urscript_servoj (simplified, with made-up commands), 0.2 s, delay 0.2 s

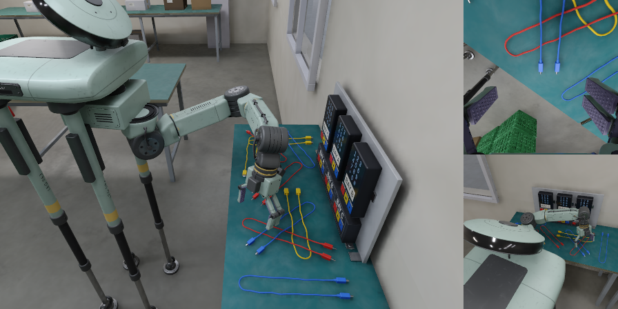R joints -38 100 78 109 -113 -91 56, 630 -179 125, -13 -16 -98, 77 -64 0, 120. Torso joints 618. Base. Camera 673 -767 777, -15 79 -59, 99 17 -2
servoj([-0.6630, 1.7443, 1.3544, 1.9028, -1.9779, -1.5965, 0.9691])
rq_move(0)
set_torso([0.618])
set_base([0.000, 0.000, 0.0000])

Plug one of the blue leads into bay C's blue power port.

servoj([-0.6647, 1.7213, 1.3771, 1.9172, -1.9490, -1.5805, 0.9678])
rq_move(97)
